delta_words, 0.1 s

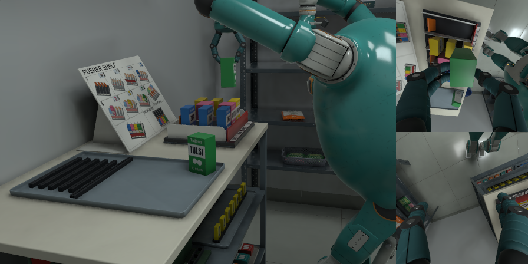R 399 154 1567, 0 100 1, -64 1 -77, 126, tips 0 -75 146, 12 74 147, -12 74 147. L 97 139 1428, -1 99 -13, 98 -1 -21, 40, tips 0 29 145, 12 -27 147, -12 -28 146. Base. Camera 400, -1 27 96, 100 4 0

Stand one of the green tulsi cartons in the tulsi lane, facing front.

R right 0 tipaway 0 L right 26 down 8 away 42 cw 6 close 14t500490498i500509498m500508498 B500500500
